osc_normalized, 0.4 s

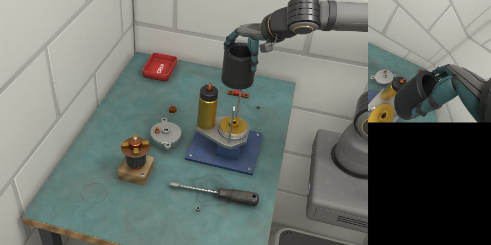R 418 28 299, 15 -9 -98, 82 -55 17, 77, tips 12 -6 104, 19 84 104, 0 82 110. Base. Camera 320 977 901, 18 -73 -66, -96 -27 4

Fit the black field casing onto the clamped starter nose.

[-0.027, 0.044, -0.311, -0.004, -0.003, -0.075, -0.52, 0.000, 0.000, 0.000, 0.000, 0.000, 0.000, 0.000, 0.000, 0.000, 0.000, 0.000, 0.000]
